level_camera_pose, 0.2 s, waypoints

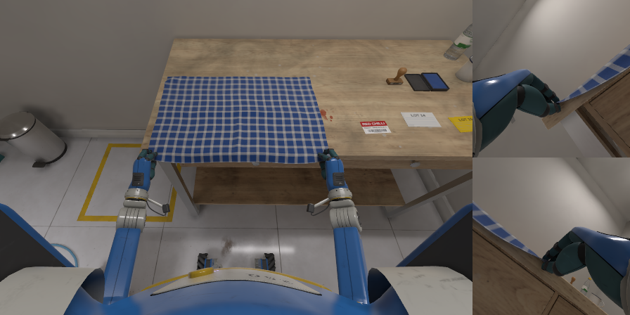R 297 611 385, 0 50 87, 0 -87 50, 1, tips 15 36 125, 22 51 126, 4 54 126. L -285 611 385, 0 50 87, 0 87 -50, 1, tips 15 -37 125, 21 -54 126, 4 -53 126. Base. Head 0 58. Camera 1498, 0 85 53, 100 0 0
R574653346500550587500413550001t500500500i500500500m500500500 L429653346500550587500587450001t500500500i500500500m500500500 B500500500 E500500

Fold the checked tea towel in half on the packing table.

R574653346500550587500413550000t500506500i500496499m500494500 L429653346500550587500587450000t500492499i500508498m500506499
